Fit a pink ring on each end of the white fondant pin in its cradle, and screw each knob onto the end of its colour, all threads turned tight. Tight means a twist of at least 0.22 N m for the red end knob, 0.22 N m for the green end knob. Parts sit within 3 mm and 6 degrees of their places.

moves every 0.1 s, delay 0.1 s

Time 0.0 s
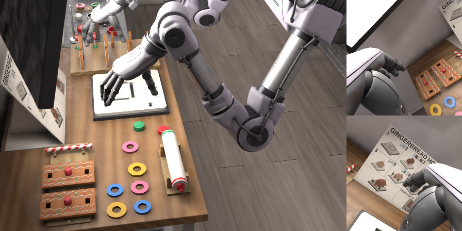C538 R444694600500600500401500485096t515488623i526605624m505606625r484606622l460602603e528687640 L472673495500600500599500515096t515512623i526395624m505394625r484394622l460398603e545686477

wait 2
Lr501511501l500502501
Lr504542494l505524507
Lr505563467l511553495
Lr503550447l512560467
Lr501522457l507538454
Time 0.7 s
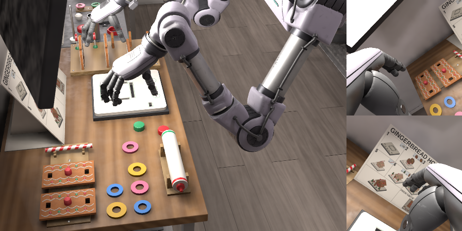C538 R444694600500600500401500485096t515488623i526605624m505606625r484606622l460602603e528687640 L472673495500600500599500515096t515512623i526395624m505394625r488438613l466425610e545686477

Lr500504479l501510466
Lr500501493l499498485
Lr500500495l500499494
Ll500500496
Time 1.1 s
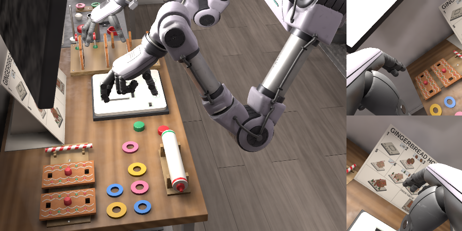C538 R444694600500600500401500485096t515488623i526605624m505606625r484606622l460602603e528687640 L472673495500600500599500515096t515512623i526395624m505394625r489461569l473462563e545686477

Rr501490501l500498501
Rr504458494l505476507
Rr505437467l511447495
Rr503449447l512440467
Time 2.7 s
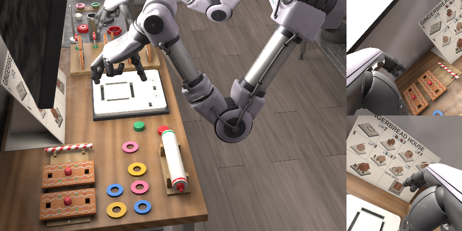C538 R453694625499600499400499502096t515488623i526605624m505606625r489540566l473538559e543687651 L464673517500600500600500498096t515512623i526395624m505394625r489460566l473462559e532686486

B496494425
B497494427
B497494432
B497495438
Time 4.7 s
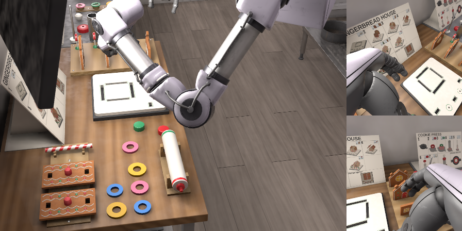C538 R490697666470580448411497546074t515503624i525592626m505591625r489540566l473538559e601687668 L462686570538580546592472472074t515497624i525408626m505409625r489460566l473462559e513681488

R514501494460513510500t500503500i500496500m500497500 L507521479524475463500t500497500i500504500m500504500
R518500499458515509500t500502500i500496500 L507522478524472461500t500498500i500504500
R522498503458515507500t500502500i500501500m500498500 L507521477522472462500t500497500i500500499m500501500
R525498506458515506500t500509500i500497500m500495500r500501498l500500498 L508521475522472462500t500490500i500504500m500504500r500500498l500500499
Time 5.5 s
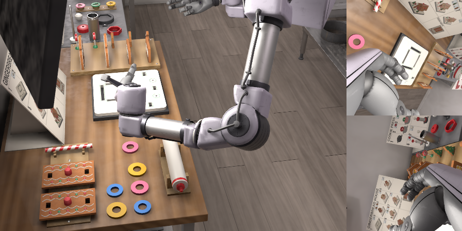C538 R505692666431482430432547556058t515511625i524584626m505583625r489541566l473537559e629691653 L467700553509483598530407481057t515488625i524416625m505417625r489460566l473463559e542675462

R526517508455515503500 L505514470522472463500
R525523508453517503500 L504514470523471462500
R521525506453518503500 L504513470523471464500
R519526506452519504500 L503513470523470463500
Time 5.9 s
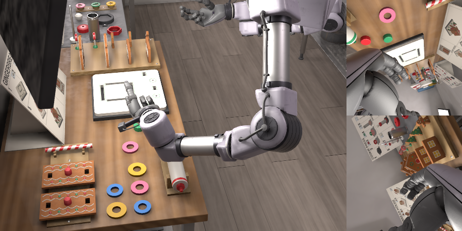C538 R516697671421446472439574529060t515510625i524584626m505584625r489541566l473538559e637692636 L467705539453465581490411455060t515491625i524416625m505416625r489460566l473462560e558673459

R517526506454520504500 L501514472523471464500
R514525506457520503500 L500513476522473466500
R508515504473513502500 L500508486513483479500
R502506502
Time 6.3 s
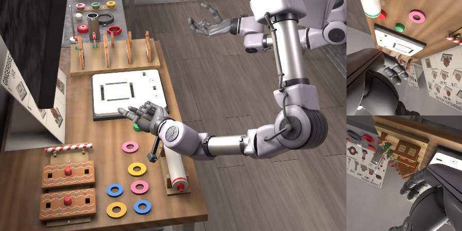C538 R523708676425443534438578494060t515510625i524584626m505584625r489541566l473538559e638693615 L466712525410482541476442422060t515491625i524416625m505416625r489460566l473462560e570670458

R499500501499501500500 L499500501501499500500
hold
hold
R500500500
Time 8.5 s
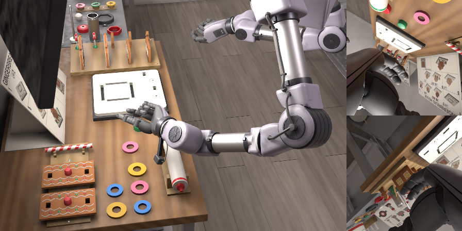C538 R528728682452516586428549451060t515509625i524584626m505584625r489541566l473538559e632693606 L465713524407487535477447418060t515491625i524416625m505416625r489460566l473462560e571670458

R500513476470505498500
R499508478477503498500
R499504486486502499500
R500502494
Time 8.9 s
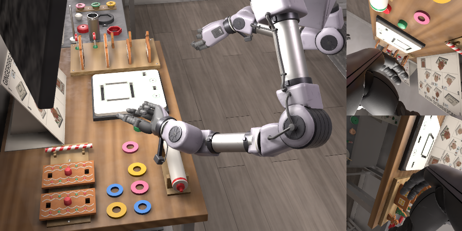C538 R529734672459550576425529441060t515509625i524584626m505584625r489541566l473538559e629694603 L465713524407487535477447418060t515491625i524416625m505416625r489460566l473462560e571670458

R500500499498500500500
hold
hold
hold
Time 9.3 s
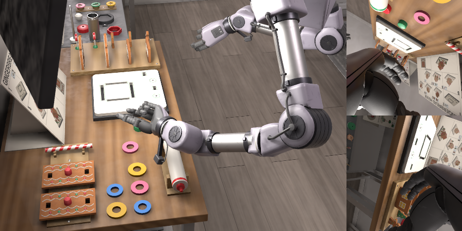C538 R529735671460553575424527440060t515509625i524584626m505584625r489541566l473538559e629694603 L465713524407487535477447418060t515491625i524416625m505416625r489460566l473462560e571670458

L499501499500499498500
L495504495503496494500
L489509488507490487500
L485515482511484480500
L483522477516478472500
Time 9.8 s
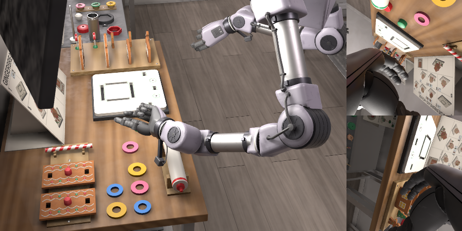C538 R529735671460553575424527440060t515509625i524584626m505584625r489541566l473538559e629694603 L463715521404494528478453414060t515491625i524416625m505416625r489460566l473462560e570670458

L485529474520473466500
L490534473523469462500
L497538475526467459500
L505539480528465457500
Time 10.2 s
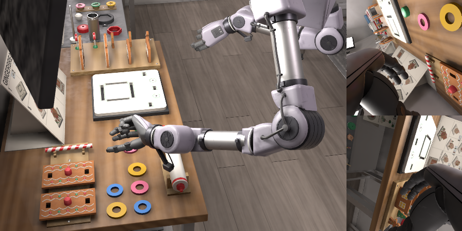C538 R529735671459553575424527440060t515509625i524584626m505584625r489541566l473538559e629694603 L457728509408538495499486401060t515491625i524416625m505416625r489460566l473462560e567671458

L512537488527465458500
L518533494525466459500
L521526500522469463500
L521519503518474468500
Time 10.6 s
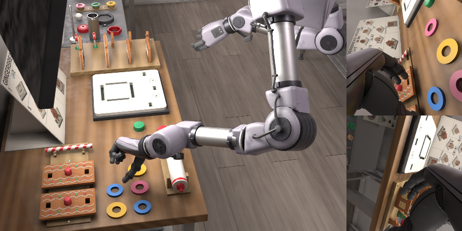C538 R529735671460553575424527440060t515509625i524584626m505584625r489541566l473538559e629694603 L463746502455588485549510413060t515491625i524416625m505416625r489460566l473462560e563673459

L518514505514479474500
L513508505510485481500
L508504503505492489500
L503501501502497496500
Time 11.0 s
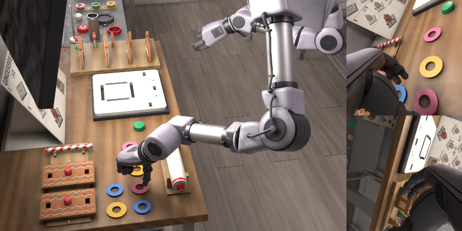C538 R529735671460553575424527440060t515509625i524584626m505584625r489541566l473538559e629694603 L472753504496600498577502436060t515491625i524416625m505416625r489460566l473462560e561674460

hold
L500500500500500500500
hold
L500501500
L500506500
L501511501
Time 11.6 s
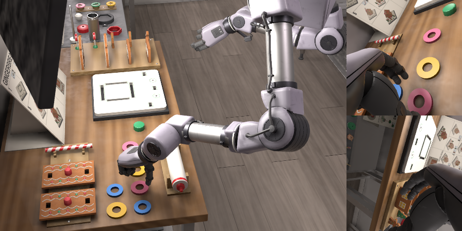C538 R529735671460553575424527440060t515509625i524584626m505584625r489541566l473538559e629694603 L473754505500600500579500438060t515491625i524416625m505416625r489460566l473462560e560674460

L501514501
L501516500
L500515500
L500513500
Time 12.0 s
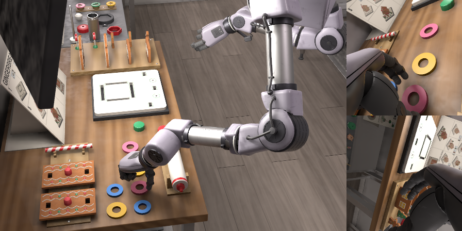C538 R529735671460553575424527440060t515509625i524584626m505584625r489541566l473538559e629694603 L474759505500600500578500438060t515491625i524416625m505416625r489460566l473462560e561678464

L500510500
L500507500
hold
hold
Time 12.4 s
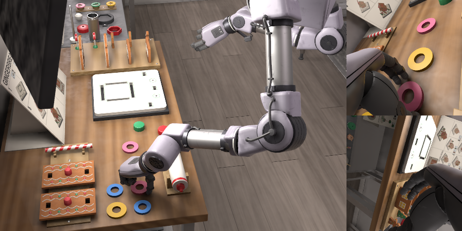C538 R529735671460553575424527440060t515509625i524584626m505584625r489541566l473538559e629694603 L473764505500600500578500438060t515491624i524416625m505416625r489460566l473462560e561681467

hold
Lt500496500i500503500m500503500
Lt500493500i499507500m500507500
Lt500489500i499510500m500510500
Lt500498500i500501500m500501500
Lt500493500i500502500m500501500r500500499l500500498
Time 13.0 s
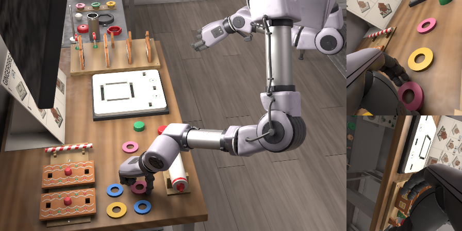C538 R528735671460553575424527440060t515509625i524584626m505584625r489541566l473538559e629694603 L473764505500600500578500438051t515488625i523421626m505423625r489460566l473462560e561681467

L501503500t500491499i500502499m500502499r500500497
R502502495495500498500 L501501500i500503499l500500497
R505504486486501495500 L501498500t501491499i500504500r500500497
R508507475476501491500 L501492500500499500500t501491499i500504500m500504500r500500497l500500498
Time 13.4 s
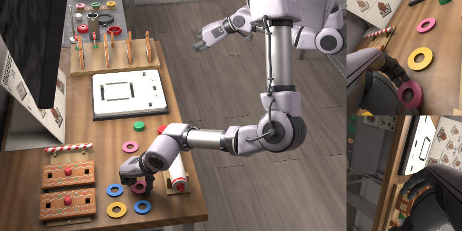C538 R529736669461558571425525439060t515509625i524584626m505584625r489541566l473538559e629694603 L474764505500600500578500438047t514485624i523422625m505423625r489460563l473462557e561681467

R510512465467501486500 L501484499500498498500l500500498
R512515459462500481500 L502480497501494494500r500500497l500500498
R512516457460499479500 L503481494502489489500l500500498
R512515461465499479500 L506485490504483483500r500499497l500499498
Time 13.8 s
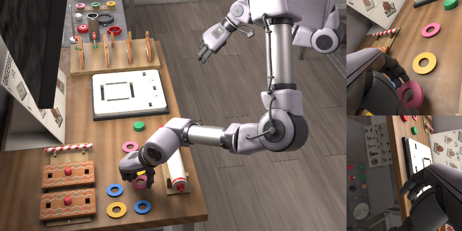C538 R534742652478591535428509431060t515509625i524584626m505584625r489541566l473538559e626696608 L475757504506600501582495443047t515485624i523422625m505423625r489460560l473462555e561677463

R510513468473498482500 L509489486505477477500
R506509477482498487500 L511491482505472472500
R502504490491499494500 L513493480505468469500r500499499l500499498
R500501498497500498500 L515494478506467468500
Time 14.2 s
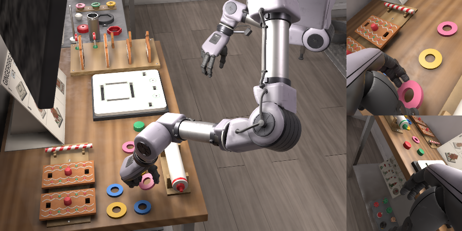C538 R539747639500600501431501428060t515509625i524584626m505584625r489541566l473538559e621698616 L481752497542589519590462480047t515485624i523422625m505423625r488459557l473461553e551665452

L516494477506467467500
L515495477506468468500
L516495478506467467500
L518496478506468467500
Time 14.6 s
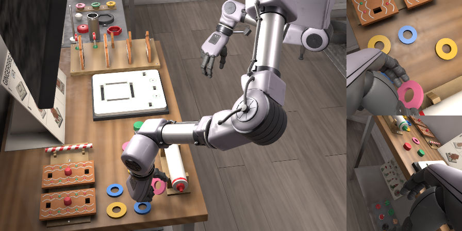C538 R539747639500600500431501428060t515509625i524584626m505584625r489541566l473538559e621698616 L489748489561559553563423514047t515485624i523422625m505423625r488458557l472461551e541654447

L518496479506468468500
L519497481506468469500
L520498482506467468500
L520499485506468468500
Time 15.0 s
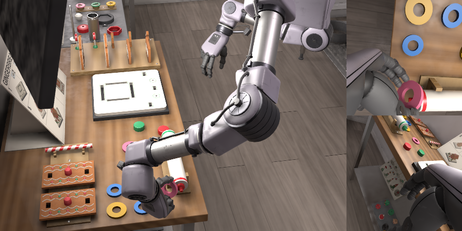C538 R539747639500600500431501428060t515509625i524584626m505584625r489541566l473538559e621698616 L495746483550530581517405525047t515485624i523422625m505423625r488458557l472461551e538652446

L521500487507468467500
L521502490507468468500
L521502493506468469500
L519502496505472472500
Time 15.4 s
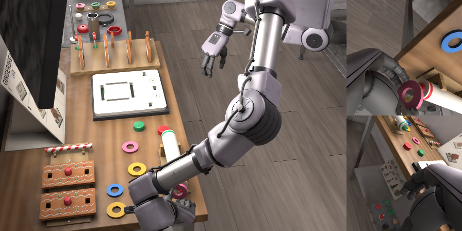C538 R539747639500600500431501428060t515509625i524584626m505584625r489541566l473538559e621698616 L503745478513505599461408510047t515485624i523422625m505423625r488458557l472461551e540657448

L514502498504478478500
L508502500503486486500
L504501500
hold
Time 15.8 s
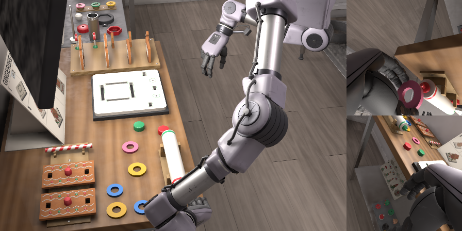C538 R539747639500600500431501428060t515509625i524584626m505584625r489541566l473538559e621698616 L507746477485500599437423490047t515485624i523422625m505423625r488458557l472461551e544659449

hold
L500500500500500500500
hold
L500503501500500498500
L499507505501501496500
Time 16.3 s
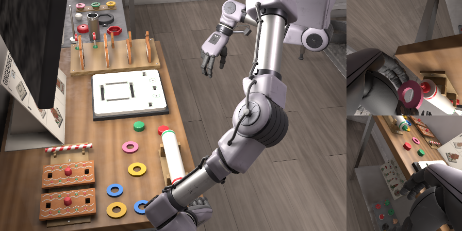C538 R539747639500600500431501428060t515509625i524584626m505584625r489541566l473538559e621698616 L507746477485500599436423490047t515485624i523422625m505423625r488458557l472461551e544659449

L498511510501501494500
L497515514502501492500
L496515515502502491500
L496512516502502493500
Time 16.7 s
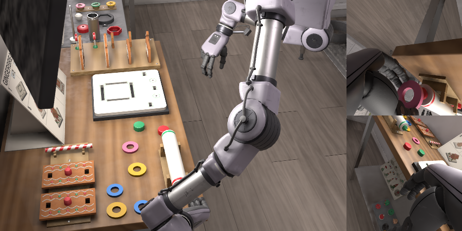C538 R539747639500600501431501428060t515509625i524584626m505584625r489541566l473538559e621698616 L506751482486499599429431489047t515485624i523422625m505423625r488458557l472461551e542667455

L497509514501501495500
L499505512500500497500
L499502509
L499501507
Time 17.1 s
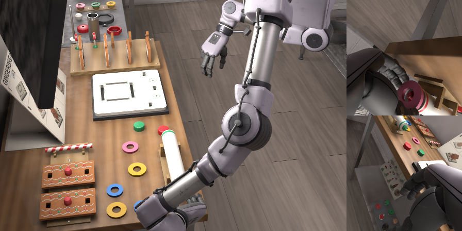C538 R539747639500600501431501428060t515509625i524584626m505584625r489541566l473538559e621698616 L505754488487499599424436490047t515485624i523422625m505423625r488458557l472461551e540673461

L498500507t501493499m500505498r500499500
L499500506
L499500504
L500500503
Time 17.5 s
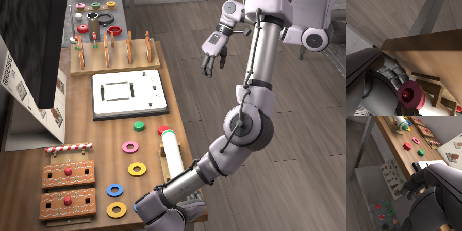C538 R539747639500600500431501428060t515509625i524584626m505584625r489541566l473538559e621698616 L505754490487499599424436490047t515485624i523423625m505424625r488457557l472461551e541673461

L500500502
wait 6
Lt500496500i500502500m500502500
Lt500499500i500501500m500501500
Lt500501500i500499500m500499500
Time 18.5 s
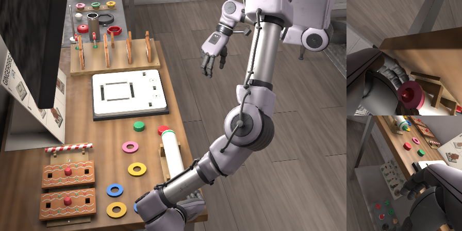C538 R539747639500600500431501428060t515509625i524584626m505584625r489541566l473538559e621698616 L505754491487499599424436490047t515485624i523423625m505424625r488457557l472461551e541673461

Li500499500
Lt500501500i500498500m500499500
Lt500501500m500499500
Lt500505500i500495500m500495500
Lt500504500m500494500r500502504l500501504
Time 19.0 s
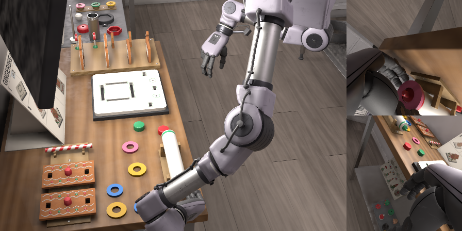C538 R539747639500600500431501428060t515509625i524584626m505584625r489541566l473538559e621698616 L505754491487499599424436490050t515487624i523421625m505422625r488457557l472461551e541673461

Li500496500r500502506
Lr500502507l500501505
L500500498r500501505l500501504
L501500495l500501504
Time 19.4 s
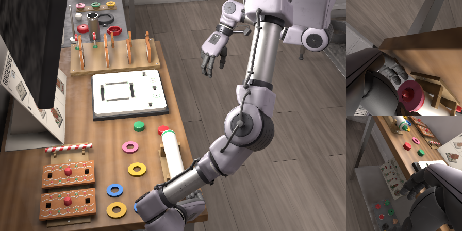C538 R539747639500600500431501428060t515509625i524584626m505584625r489541566l473538559e621698616 L505754491487499599424436490059t515491624i524416625m505417625r489459563l473462556e541673461

L501496491501502502500r500500502
L501488487503505505500
L500478488506509511500
L499468493509513517500
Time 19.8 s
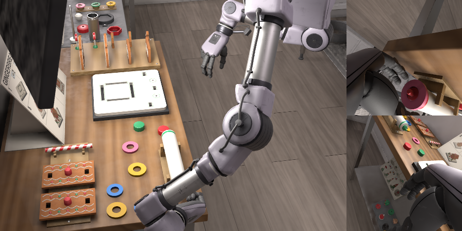C538 R539747639500600500431501428060t515509625i524584626m505584625r489541566l473538559e621698616 L505752487491497599426433491060t515491624i524416625m505416625r489460566l473463559e540672460

L497459500513517523500
L494453507516521528500
L492452514518524532500
L492456519519524533500
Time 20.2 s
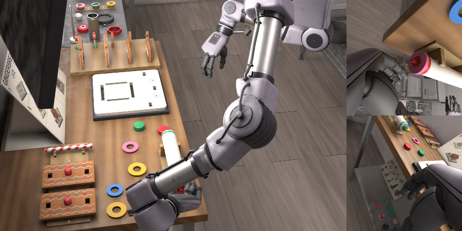C538 R539747639500600500431501428060t515509625i524584626m505584625r489541566l473538559e621698616 L505734487519481596450414492060t515491624i524416625m505416625r489460566l473463559e539661451

L492463523521524533500
L491468526522524533500
L491474528522524533500
L492479530523524533500
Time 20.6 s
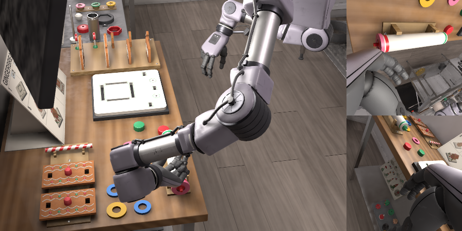C538 R539747639500600500431501428060t515509625i524584626m505584625r489541566l473538559e621698616 L503717496563475574491404475060t515491624i524416625m505416625r489460566l473463559e534652447

L492485532523523532500
L493489534523523532500
L493492536523524533500
L493495537524524533500
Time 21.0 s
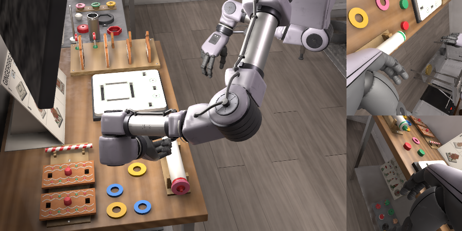C538 R539747639501600501431501428060t515509625i524584626m505584625r489541566l473538559e621698616 L501711508592495539520422441060t515491624i524416625m505416625r489460566l473463559e530656451

L494498537523523532500
L495500539523523532500
L496503539523524532500
L497506538522524532500
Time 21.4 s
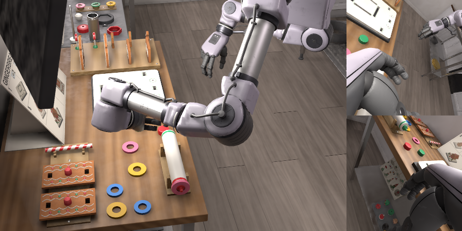C538 R539747639501600501431501428060t515509625i524584626m505584625r489541566l473538559e621698616 L498711523594534509523460411060t515491624i524416625m505416625r489460566l473463559e529669461

L497509537522524532500
L497513538521524533500
L498518537520524533500
L499522536520524532500
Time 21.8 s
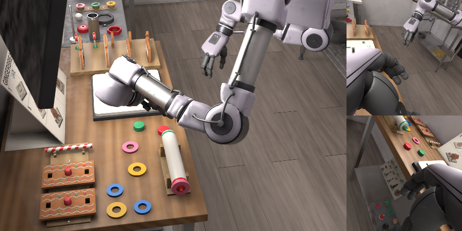C538 R539747639501600501431501428060t515509625i524584626m505584625r489541566l473538559e621698616 L496717539568574497498498400060t515491624i524416625m505416625r489460566l473463559e531684477

L499525533518524530500
L499528531516523530500
L499531528514521529500
L500534526513520528500
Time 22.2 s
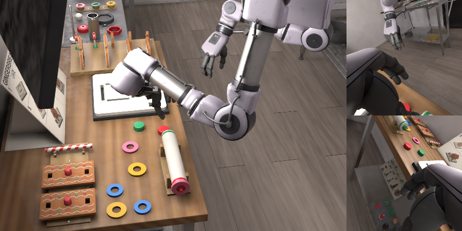C538 R539747639501600501431501428060t515509625i524584626m505584625r489541566l473538559e621698616 L494728554528596504460515409060t515491624i524416625m505416625r489460566l473463559e540695498

L500535524512519526500
L499537521510519525500
L499535518509516523500
L500528515507512518500
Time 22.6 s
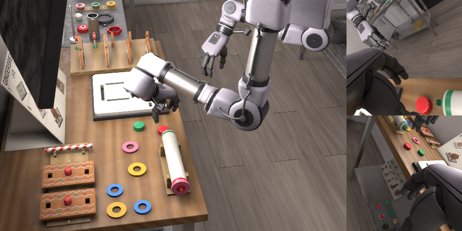C538 R539747639501600501431501428060t515509625i524584626m505584625r489541566l473538559e621698616 L492744565493598519431509428060t515491624i524416625m505416625r489460566l473463559e551700515

L500518508504508512500
L500507503
hold
hold
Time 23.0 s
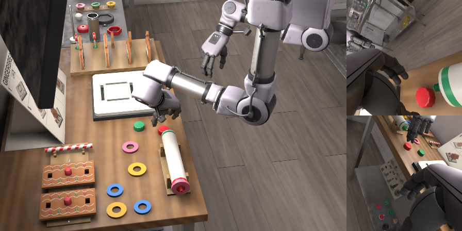C538 R539747639500600501431501428060t515509625i524584626m505584625r489541566l473538559e621698616 L491752570478593528422500437060t515491624i524416625m505416625r489460566l473463559e556700520

L500506500t500496500i500504500m500503500
L500512500t500494500i500505500m500505500
L500515500t500499500i500501500m500501500
L500516500t500494500i500502500m500502500r500500499
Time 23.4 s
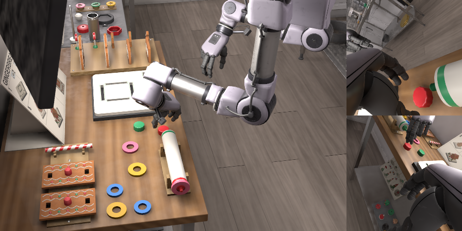C538 R539747639500600500431501428060t515509625i524584626m505584625r489541566l473538559e621698616 L491754570478593528422500437054t515488624i524419625m505419625r489460566l473463559e556700520

L500515500t500499500r500501500
L500514500t500496500r500500499
L500510500t501489499i500506500m500506500r500500498l500500498
L500507500t500501500i500501500m500501500r500500501l500499500
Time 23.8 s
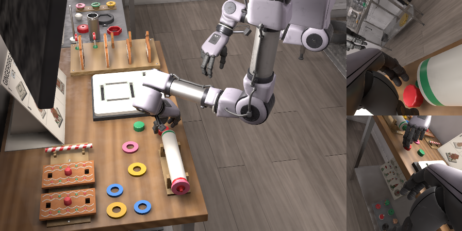C538 R539747639500600501431501428060t515509625i524584626m505584625r489541566l473538559e621698616 L491761570478593528422500437049t515485624i523421625m505421625r489460566l473463559e555700521

Lt500503500r500500501l500500501
L500501500l500500501
Li500498500
hold
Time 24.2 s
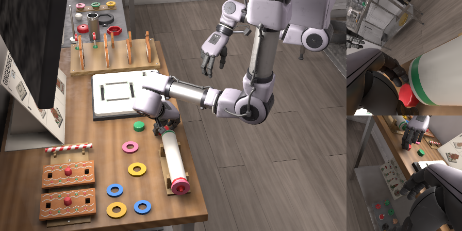C538 R539747639500600500431501428060t515509625i524584626m505584625r489541566l473538559e621698616 L491763570478593528422500437048t515485624i523422625m505422625r489460566l473462559e555700521

Lt500498500i500501500m500501500
Lt500494500i500505500m500505500
Lt500491500i499509500m500508500
Lt500490500i499510500m500510500
Lt500496500i500502500m500501500
Lt501490498i500504499m500503499r500500497l500500498
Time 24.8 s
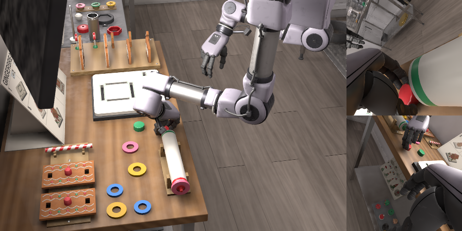C538 R539747639500600500431501428060t515509625i524584626m505584625r489541566l473538559e621698616 L491763570478593528422500437033t515478624i523429625m505429625r489460566l473462559e555700521

Lt501483496i500507498m500506498
Lt501487497i500506499m500506498r500500497l500500497
Li499508498m500508498r500500497
L500498499l500500498
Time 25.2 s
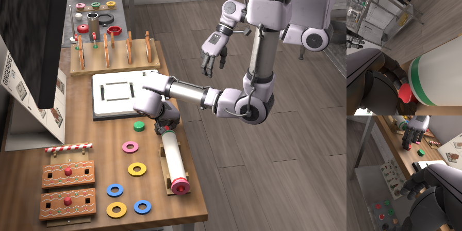C538 R539747639500600500431501428060t515509625i524584626m505584625r489541566l473538559e621698616 L491763570478593528422500437031t515475624i523429625m505429625r489460563l473462557e555700521

L500494500m500507498r500500497l500500498
L500487500500499499500t501487497r500499497l500500498
L500481501499497497500
L500478501497493494500r500499497l500499498
